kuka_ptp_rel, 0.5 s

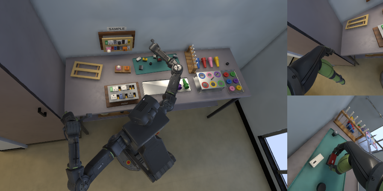R joints 104 61 -107 66 66 -106 117, 468 -587 60, 1 0 -100, -46 -89 0, 39, tips 15 20 124, 24 74 126, 6 74 125, -10 40 62, -21 39 56. L joints 34 116 11 118 116 -84 30, 303 356 306, 0 0 -100, -100 0 0, 96, tips 15 12 123, 21 -106 124, 4 -106 125, -13 -107 122, -28 -104 102. Torso joints 333. Base. Camera -131 301 1377, 26 -35 -90, -63 -77 11

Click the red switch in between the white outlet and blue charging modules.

R: PTP_REL {A1 11.44, A2 2.06, A3 -0.81, A4 20.08, A5 2.88, A6 -8.93, A7 0.89}
R: GRIP(24.2)
R: SET_thumb({thumb_x 0.9, thumb_y 0.2, thumb_z -0.9})
R: SET_ring({ring_x 0.2, ring_y 0.8, ring_z -4.3})
R: SET_little({little_x -0.8, little_y 1.5, little_z -4.4})
L: PTP_REL {A1 -0.19, A2 0.13, A3 0.17, A4 -0.13, A5 0.10, A6 0.03, A7 -0.05}
